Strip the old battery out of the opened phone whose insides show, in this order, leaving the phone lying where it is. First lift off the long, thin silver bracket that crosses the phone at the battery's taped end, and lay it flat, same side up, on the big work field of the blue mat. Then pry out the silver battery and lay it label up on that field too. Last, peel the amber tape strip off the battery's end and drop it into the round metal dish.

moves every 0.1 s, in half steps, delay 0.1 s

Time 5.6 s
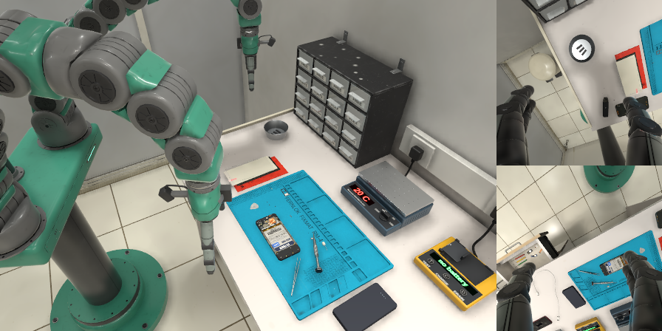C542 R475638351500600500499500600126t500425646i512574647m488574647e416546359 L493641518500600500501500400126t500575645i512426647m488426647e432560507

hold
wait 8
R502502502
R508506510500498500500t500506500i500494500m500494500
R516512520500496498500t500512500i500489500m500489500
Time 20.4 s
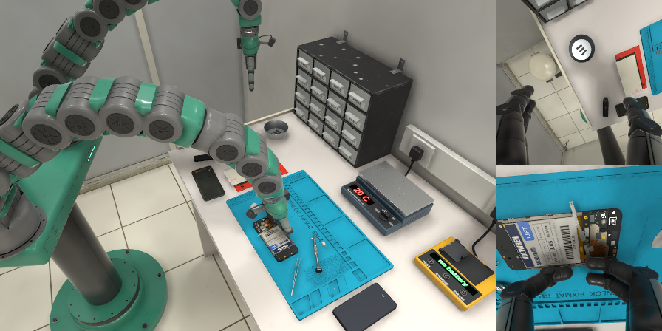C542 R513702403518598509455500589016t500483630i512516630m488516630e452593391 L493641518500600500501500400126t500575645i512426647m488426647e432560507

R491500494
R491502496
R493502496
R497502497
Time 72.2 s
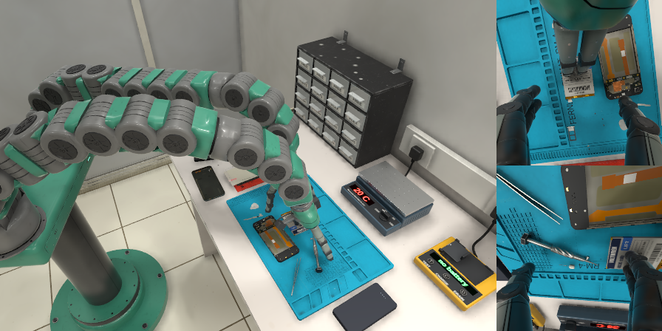C542 R535696388529596500458513590126t500425645i512574647m488575647e459600388 L521690414511598482403506476124t500572647i512431648m488431648e455614450

hold
Lt500495499i500506500m500506500
L500502500t500489499i500511500m500512500
Lt500489500i500512500m500512500
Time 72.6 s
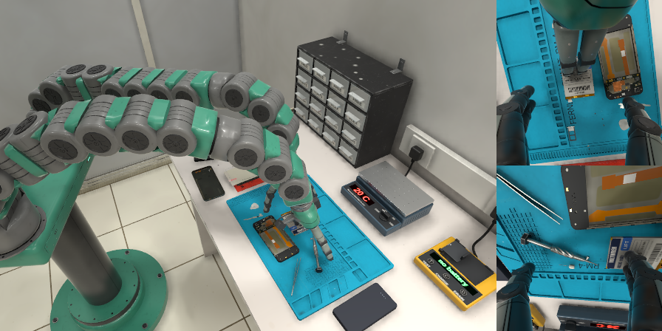C542 R535696388529596500458513590126t500425645i512574647m488575647e459600387 L521690414511598482403506476125t500572646i512430647m488429647e455614450

L500504500t500490500i500511500m500511500
L500504500t500492500i500511500m500511500
L500504502i500511500m500511500
Ri500497500 L500504502t500495500i500511500m500511500
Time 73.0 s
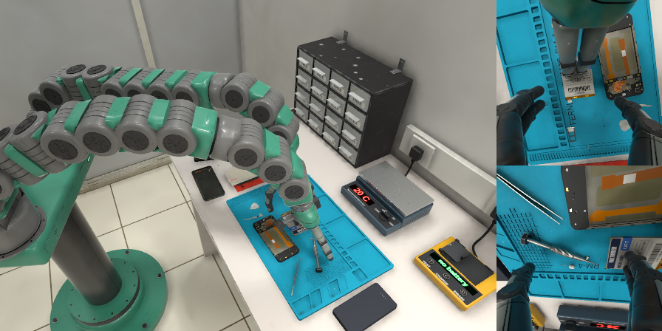C542 R535696388529596500458513590126t500425645i512574647m488575647e459600387 L521690414511598482403506476098t500559646i512444647m488444647e455614450

L500504500t500494500i500511500m500511500
L500506500t500493500i500511500m500511500
R500504500 Lt500492500i500511500m500511500
L500504500t500491500i500512500m500512500
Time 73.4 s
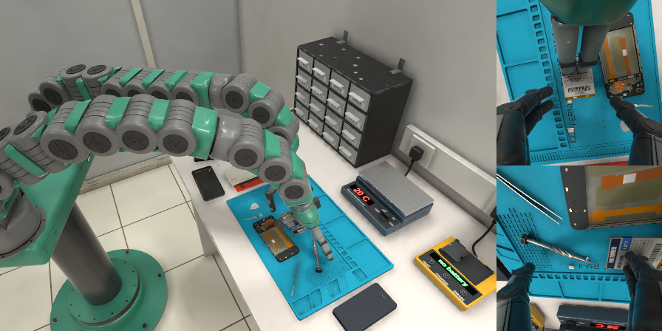C542 R535696388529596500458513590126t500425645i512574646m488575647e459600388 L521691414511598482403506476081t500553646i512455647m488455647e455614450

L500504500t500491500i500512500m500512500
L500506500t500491500i500512500m500512500
Ri500498502 L500506500t500491500i500512500m500512500
L500506500t500489500i500506500m500506500
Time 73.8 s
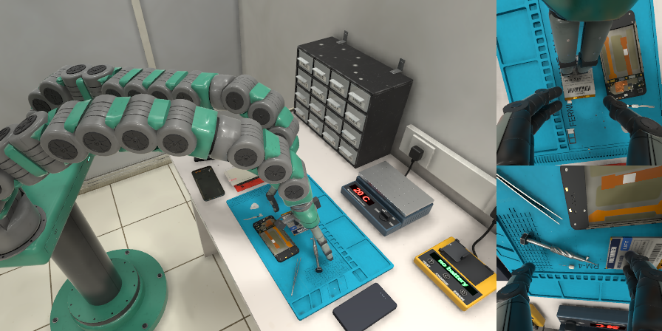C542 R535696388529596500458513590126t500425645i512574646m488575647e459600388 L521692414511598482403506476057t500543646i512469647m488469647e455615450

L500506500t500488500i500505500m500505500
Ri500497501 Lt500488500
L500504500t500497499i500504499m500504499
L500504500t500489496i500510497m500510497
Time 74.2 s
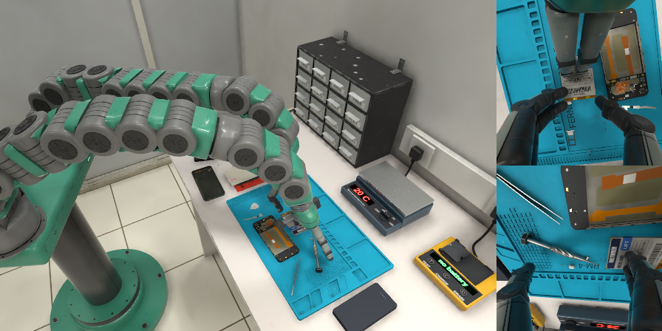C542 R535696388529596500458513590126t500425645i512574647m488575647e459600388 L521693414511598482403506476035t500529646i512476647m488476647e455616450

L500506500t500498500i500501500m500501500
Lt500491498i500504499m500504499
L500504500t500500501i500495501m500495501
L500504500t500500501
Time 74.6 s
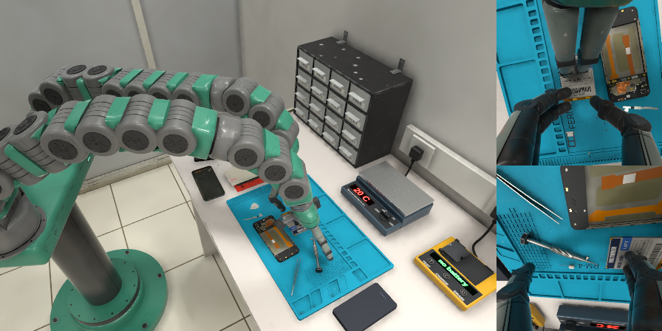C542 R535696388529596500458513590126t500425645i512574647m488575647e459600388 L521694414511598482403506476024t500522644i512481646m488481646e455616449

L500504500i500496501m500496501
L500504500
hold
L500504500
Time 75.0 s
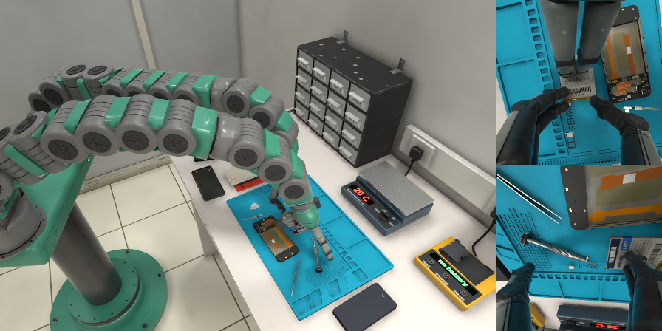C542 R535696388529596500458513590126t500425645i512574647m488575647e459600388 L521695414511598482403506476029t500524645i512477647m488477647e455616449

hold
hold
hold
L495488515502486502500
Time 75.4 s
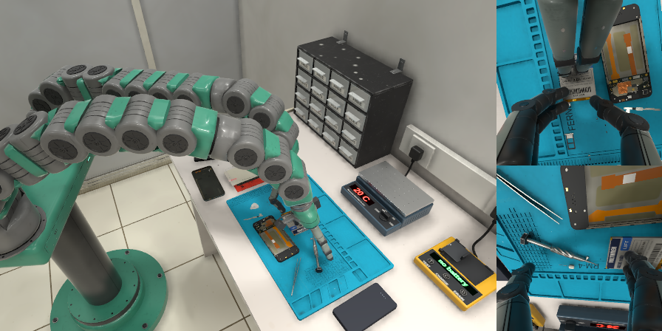C542 R535696388529596500458513590126t500425645i512574647m488575647e459600388 L521695414511598482403506476029t500524646i512477647m488477647e455616449

Ri500498501 L488476528502472502500
L479470536501466504500
L474472535501464504500
L473480537501462504500
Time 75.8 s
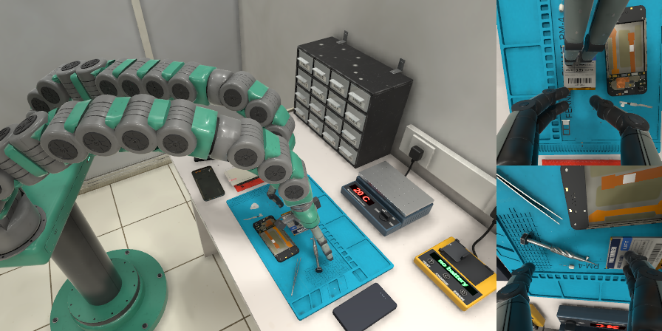C542 R535696388529596500458513590126t500425645i512574647m488575647e459600388 L518692419512598484408505461029t500524646i512477647m488477647e452607451

L469484536501464504500
L463494535501464506500
L459496534501464506500
L458502533501464506500
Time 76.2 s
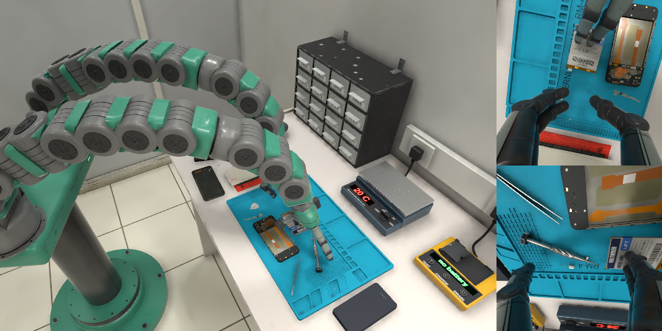C542 R535696388529596500458513590126t500425645i512574647m488575647e459600388 L512689427513598487421502439029t500524646i512477647m488477647e447596453

L459502534501464504500
L462502530501466504500
L471502526501472504500
L482500516501484504500
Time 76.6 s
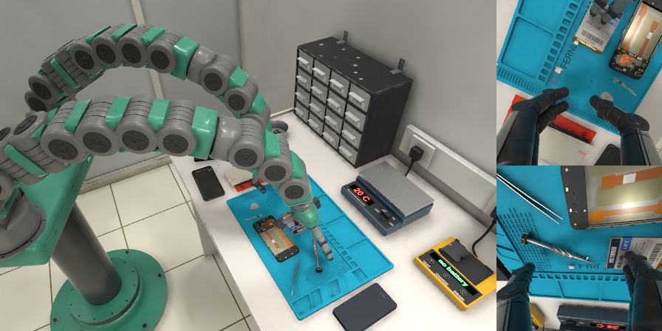C542 R535696388529596500458513590126t500425645i512574647m488575647e459600388 L504689433514599490439500421029t500524646i512477647m488477647e442589456

hold
hold
hold
Lt500503501i500497501m500497501
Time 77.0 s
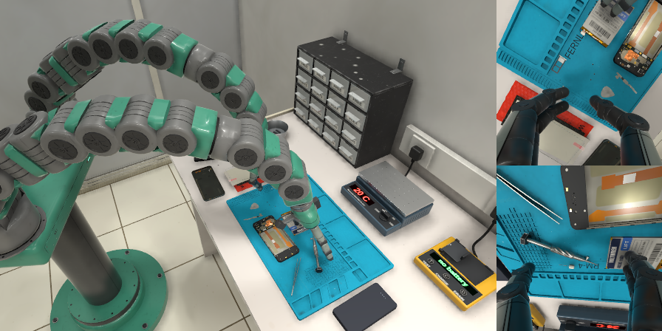C542 R535696388529596500458513590126t500425645i512574647m488575647e459600388 L501689435513599491445500417029t500524646i512477647m488477647e441587457

Lt500515504i500485504m500485504
Lt500531505i500467504m500467504
Lt500544500i500460500m500461500
Lt500539496i500463496m500463496
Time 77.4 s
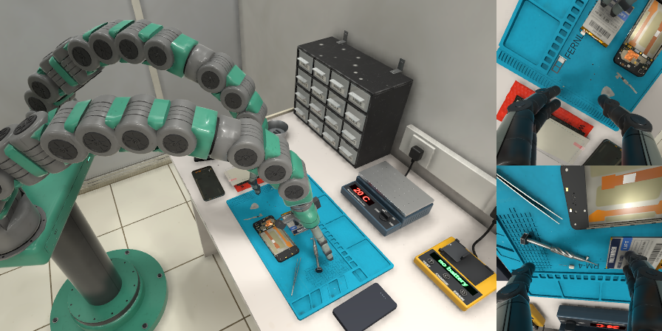C542 R535696388529596500458513590126t500425645i512574647m488575647e459600388 L501689435512599491445500417084t500551651i512450651m488450651e441587457

Lt500524495i500476495m500476495
Lm500487497
hold
hold
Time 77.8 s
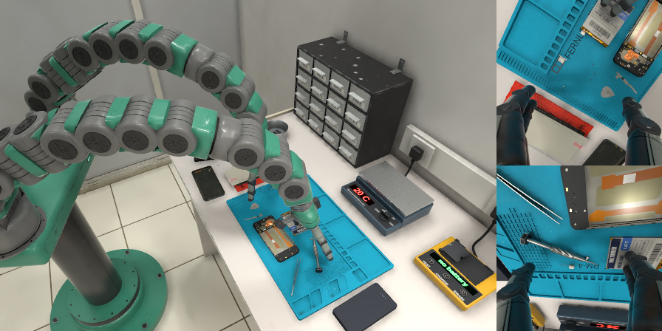C542 R535696388529596500458513590126t500425645i512574647m488575647e459600388 L501689435512599491445500417126t500575646i512427647m488427647e441587457

R500500502 L499500504500486502500t500495499i500506500m500506500
R499494504i500497500 L499500506501472504500t500489500i500512500m500512500
R498488508 L496500507501464504500t500489500i500512500m500512500
R497486512498502500500i500501499 L497500505501464504500t500490500i500511500m500511500
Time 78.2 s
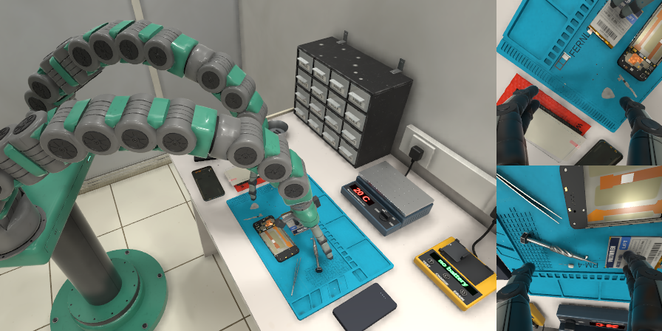C542 R535695388529596499458513590126t500425645i512572647m488575647e458599388 L501689436511599493456499410115t500567646i512435647m488435647e441587456

R496488520 L497500505501464504500t500493500i500511500m500511500
R495494523498502500500i500503500 L497500505501464504500t500494500i500512500m500511500
R496496528498502500500 L497500505499464504500t500495500i500511500m500511500
R495498530 L499500506499464504500t500494499i500511497m500511498
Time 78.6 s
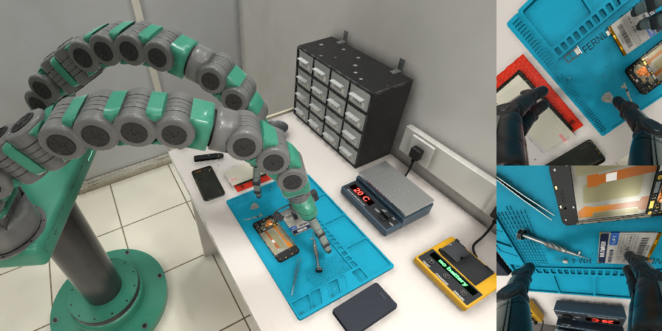C542 R534693393529596498460515590126t500425645i512574647m488575647e457597392 L500689438510599496483498401091t500557646i512450647m488449647e441588455

R496498528500502500500 L499500506501464504500t500493499i500512493m500511494
R496500526 L497500505501464504500t500492499i500512488m500512489
R497500524500502500500 L496498507501464504500t500491499i500513487m500513486
R498500520 L496498507501464504500t500490495i500511490m500511489
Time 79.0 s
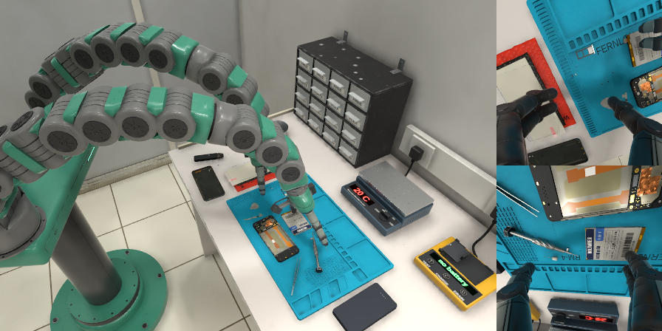C542 R533693399529596497461515591126t500425645i512574647m488575647e457597396 L500689439507600499509498400066t500549645i512466636m488465637e442588455

R498502516 L499500506501466504500t500490492i500510495m500510494
R497504514500502500500 L499500506500466502500t500490489i500509498m500510498
R496506509 L499500506499464504500t500488488i500511499m500511499
R497506505 L499498506501466504500t500490492i500505500m500507500
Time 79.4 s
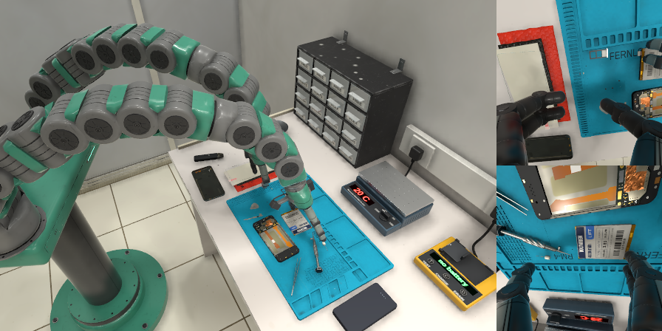C542 R532694402529596497462515591126t500425645i512574647m488575647e456597398 L499689441505600500534499406041t500535634i512477631m488477631e443589455

L499500504502478502500t500492496i500505500m500505500
Lt500494499i500504500m500504500
Lt500495500
Lt500492500
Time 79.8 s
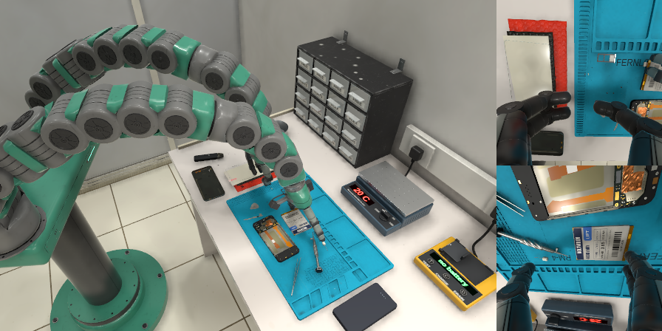C542 R532694402529596497462515591126t500425645i512574647m488575647e456597399 L499689441504600501543500410027t500527630i512482631m488482631e443589455

hold
R500500502 Lt500495499
Lt500498499
R500502502 Li500502499m500503499
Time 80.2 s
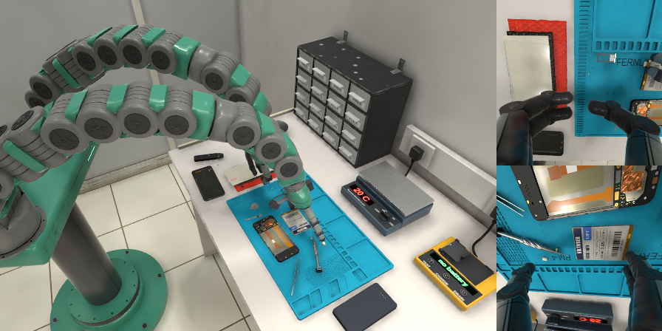C542 R532694402529596497462515591126t500425645i512574647m488575647e456597399 L499689441504600501543500409019t500520630i512484630m488484631e443589455

R500506502 Lt500499500i500501500m500501500
R500508502 Li500501500m500501500
R500506502 Lt500495498i500503499m500503499
Lt500498500i500499500m500499500
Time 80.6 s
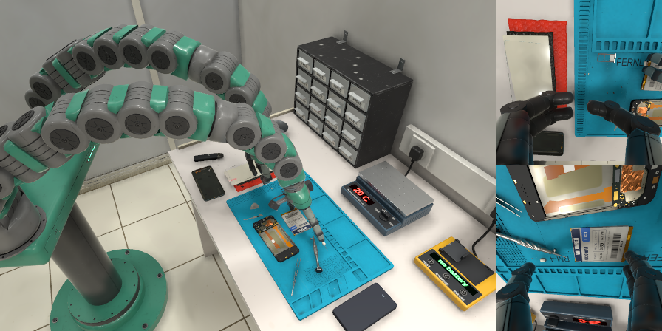C542 R532696402529596497462515591126t500425645i512574647m488575647e457598399 L499689441504600501542500409017t500519629i512485630m488485630e443589455

R500502500
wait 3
R500502500
R498502500
R495502497
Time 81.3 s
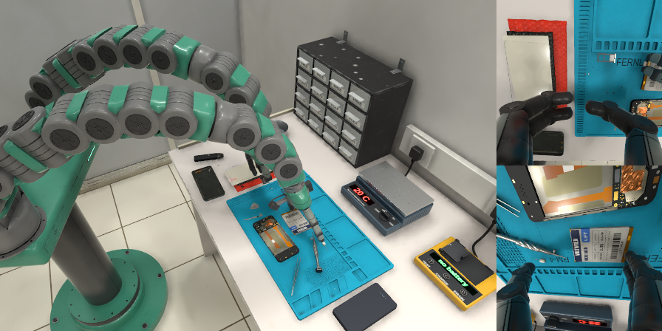C542 R532696402529596497462515591126t500425645i512574647m488575647e457598399 L499689441503600501542500409016t500517629i512484630m488484630e443589455

R491502496i500499499
R491500494i500498500
hold
R498500498498500500500
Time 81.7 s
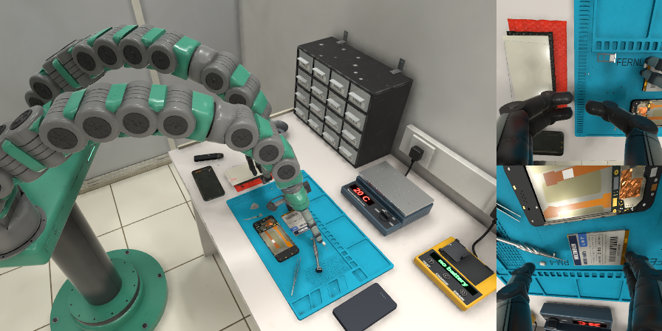C542 R530696401530595497462515591126t500425645i512574646m488575647e456597398 L499689441503600501542500409016t500517629i512484630m488484630e443589455

hold
Ri500500501
hold
hold
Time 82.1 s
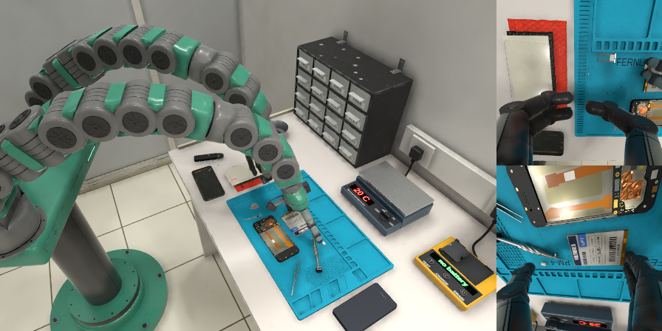C542 R530696401530595496462516591126t500425645i512574646m488575647e456597399 L499689441504600501542500409016t500517629i512484630m488484630e443589455

Ri500499500
Lt500501500i500499500m500499500
Lt500507500i500493500m500493500
Lt500513501i500488500m500488500
Lt500517503i500484503m500483503
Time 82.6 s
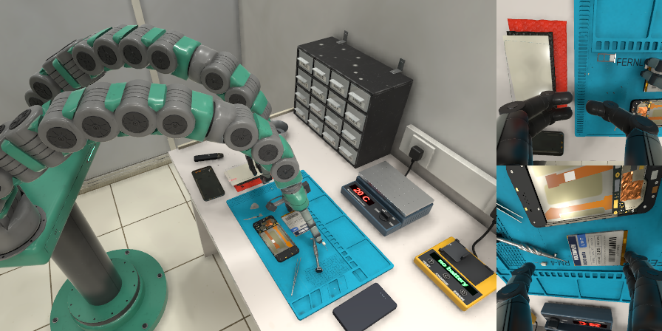C542 R530696401530595496462516591126t500425645i512574646m488575647e456597399 L499689441504600501542500409022t500520629i512481630m488481630e443589455

Lt500516508i500484509m500483509
Lt500516515i500481516m500481516
Lt500518513i500485512m500485512
Lt500519508i500485507m500485507
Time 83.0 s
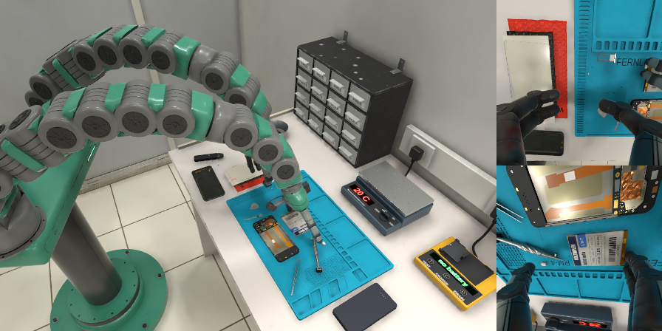C542 R530696401530595496462516591126t500425645i512574646m488575647e456597399 L499689441503600501542500409058t500538637i512463639m488462639e443589455

Lt500519502i500482502m500482502
Lt500519500i500480501m500480501
Lt500519500i500483501m500483501
R500492498500498500500 Lt500512501i500485500m500485500
